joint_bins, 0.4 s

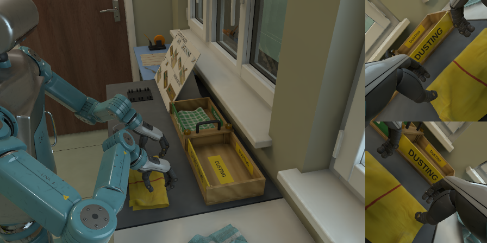R joints 68 42 -78 125 27 -85 76, 482 -133 51, 0 0 -100, 100 5 0, 36, tips 15 21 124, 21 72 126, 4 72 125. L joints 45 15 -52 115 10 -96 47, 491 37 51, 0 0 -100, -98 17 0, 37, tips 15 -21 125, 21 -73 125, 4 -72 125. Torso joints 212. Base. Camera 393 -878 735, 19 84 -51, 97 -24 -2

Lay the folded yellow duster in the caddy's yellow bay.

126 120 130 122 124 115 142 98 128 128 128 128 128 128 128 128 128 127 121 128 121 117 121 140 97 128 128 128 128 128 128 128 128 128 128 128 128 128
